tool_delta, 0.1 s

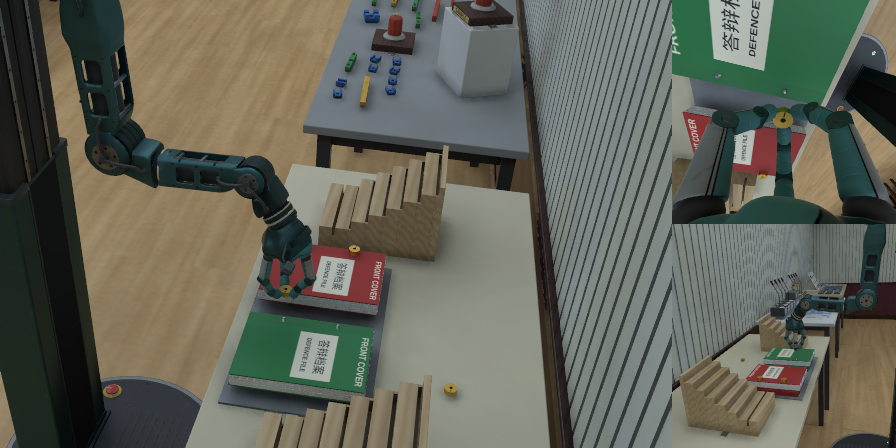R -39 1026 1252, 0 100 0, -91 0 42, 19, tips 0 -18 152, 15 9 152, -15 9 151. Base. Camera 1900, 3 57 82, 100 -6 0

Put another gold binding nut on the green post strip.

R500499500500500500485t500510495i487493493m512493493 B500500500
